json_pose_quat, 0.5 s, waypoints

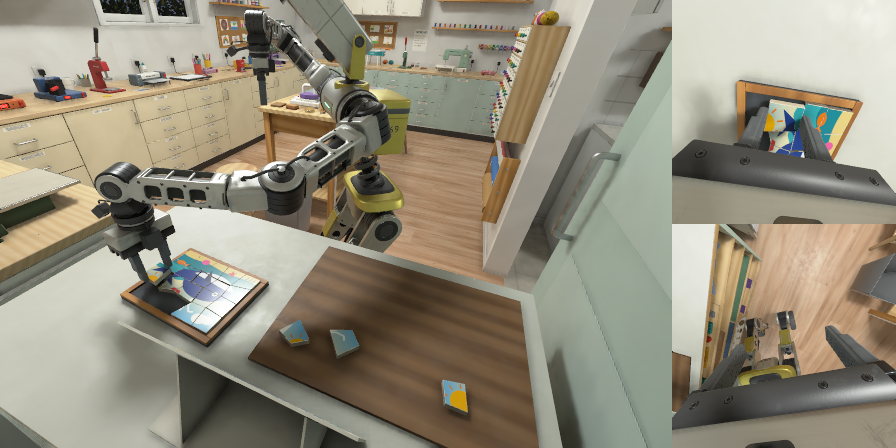R 298 -167 296, 0 0 -100, 0 -100 0, 110. L 567 361 46, -1 0 -100, -68 -73 1, 45. Base. Camera 306 934 510, -21 -81 -55, -97 22 4
{"right": {"position": [0.298, -0.167, 0.296], "rotation": [0.000, 1.000, 0.000, 0.000], "gripper": 0.110}, "left": {"position": [0.567, 0.361, 0.046], "rotation": [0.002, 0.930, -0.367, -0.002], "gripper": 0.045}, "base": [0.000, 0.000, 0.000]}

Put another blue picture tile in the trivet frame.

{"left": {"position": [0.568, 0.361, 0.044], "rotation": [0.010, 0.930, -0.367, -0.004], "gripper": 0.039}}
